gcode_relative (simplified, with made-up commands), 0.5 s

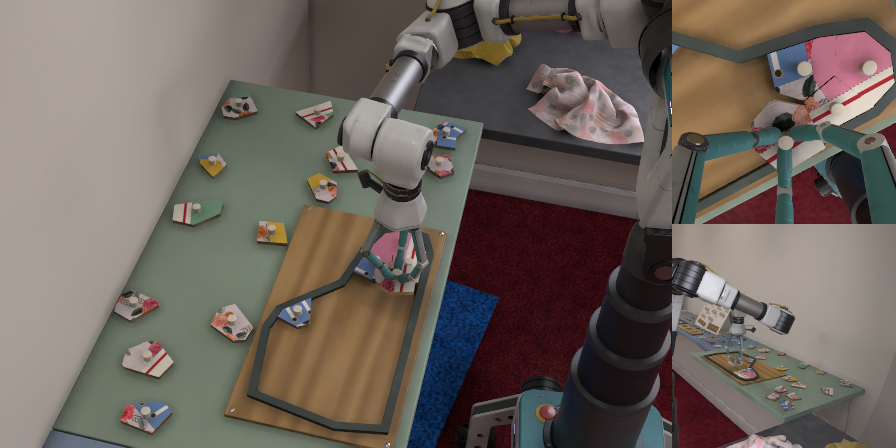R 420 10 67, 0 0 -100, -93 -38 0, 10, tips 0 -10 199, 11 6 199, -10 6 199. Base. Camera 378 1156 1420, 9 -67 -73, -99 -13 1

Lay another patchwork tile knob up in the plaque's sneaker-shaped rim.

G91 G1 X-0.5 Y0.3 Z-11.8 A0.3 B0.2 C-0.4 S0.0
M100 (index) -0.6 1.2 0.1
